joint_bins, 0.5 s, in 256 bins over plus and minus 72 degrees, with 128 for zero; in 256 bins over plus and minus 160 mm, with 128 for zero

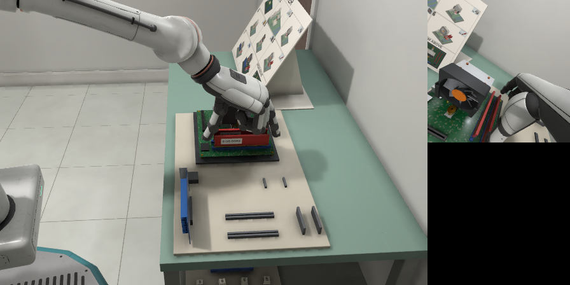R joints 4 8 104 -11 32 2, 692 -21 74, 5 6 -100, 98 -18 4, 100, tips 21 -18 173, 21 146 177, 9 61 105, -14 57 94, -30 56 85. Torso joints 298. Base. Camera 427 -814 644, 19 79 -58, 97 -24 0

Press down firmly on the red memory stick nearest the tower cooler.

145 104 148 149 125 96 129 129 137 129 128 110 128 128 128 128 128 128 128 128 128 128 128 128 128 128
